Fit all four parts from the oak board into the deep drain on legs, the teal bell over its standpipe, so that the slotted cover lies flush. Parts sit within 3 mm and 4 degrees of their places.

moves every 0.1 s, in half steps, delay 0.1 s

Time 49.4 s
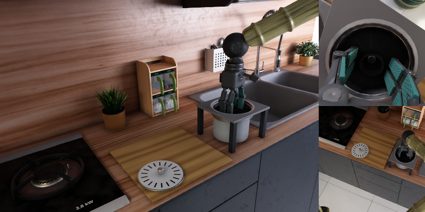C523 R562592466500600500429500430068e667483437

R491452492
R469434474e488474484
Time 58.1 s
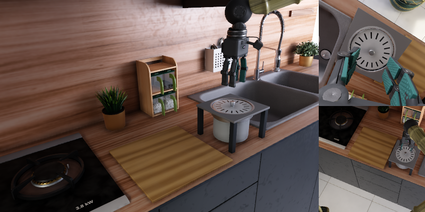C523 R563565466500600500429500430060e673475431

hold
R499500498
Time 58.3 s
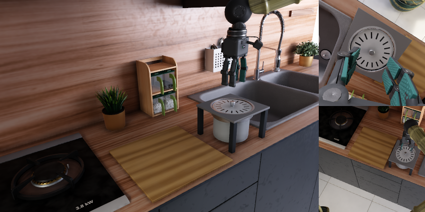C523 R563565466500600500429500430060e673475431

hold
hold
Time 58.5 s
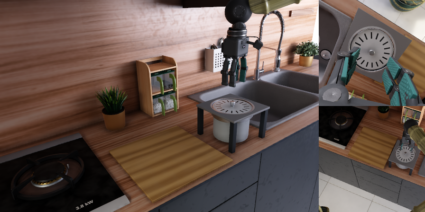C523 R562565466500600500429500430060e673475431

hold
hold
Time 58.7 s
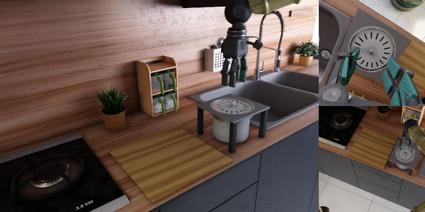C523 R562565466500600500429500430060e673475431

hold
hold
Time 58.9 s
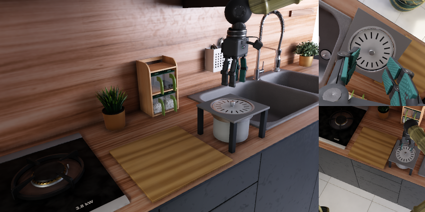C523 R563565466500600500429500430060e673475431

done
